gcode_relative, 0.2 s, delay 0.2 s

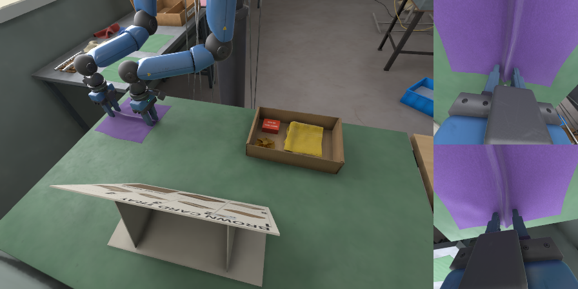R 506 -102 14, 0 0 -100, 88 47 0, 30. L 408 80 14, 0 0 -100, -88 -47 0, 28. Base. Camera 564 770 578, -36 -53 -76, -76 64 -9

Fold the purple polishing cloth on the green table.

T1 G91 G1 X0.6 Y-0.3 Z1.1 A-0.3 B-0.3 C0.0 S21.9
T2 G91 G1 X-0.2 Y-0.8 Z0.0 A0.0 B0.0 C0.0 S21.2
